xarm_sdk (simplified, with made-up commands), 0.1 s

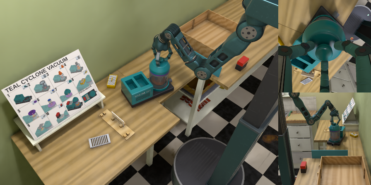R 475 90 1095, -1 -1 -100, -99 12 1, 48, tips 0 -33 152, 28 16 152, -28 16 152. Base. Camera -229 982 2096, 46 -47 -75, -71 -70 0
arm.set_servo_cartesian([474.7, 90.5, 1095.2, 179.5, -0.4, -96.8])
arm.set_gripper_position(277)
arm.move_thumb(0.0, -32.9, 151.7)
arm.move_index(27.7, 16.0, 151.6)
arm.move_middle(-27.9, 16.1, 151.6)
base.move(0.0, 0.0, 0.0)

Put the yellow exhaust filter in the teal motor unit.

arm.set_servo_cartesian([475.4, 91.0, 1097.5, 179.5, -0.4, -96.8])
arm.set_gripper_position(298)
arm.move_thumb(0.0, -33.9, 151.9)
arm.move_index(28.9, 16.5, 151.8)
arm.move_middle(-29.2, 17.3, 151.7)
base.move(-0.1, 0.0, 0.0)
